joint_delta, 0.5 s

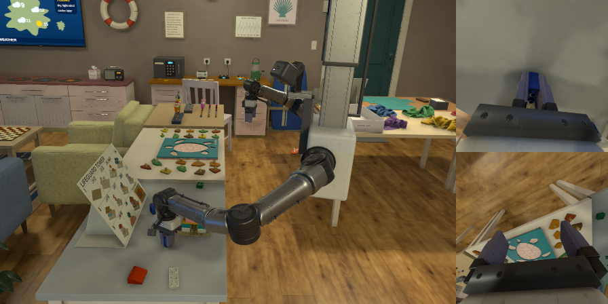R joints 107 74 -82 110 -76 111 -141, 420 -420 292, 0 0 -100, 0 100 0, 94. L joints 65 58 -69 84 77 -88 -84, 558 430 22, 0 0 -100, 95 -31 0, 15. Torso joints 279. Base. Camera 65 1511 832, 22 -91 -36, -97 -25 2

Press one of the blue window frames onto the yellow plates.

L543512529570524422617485 B500500500
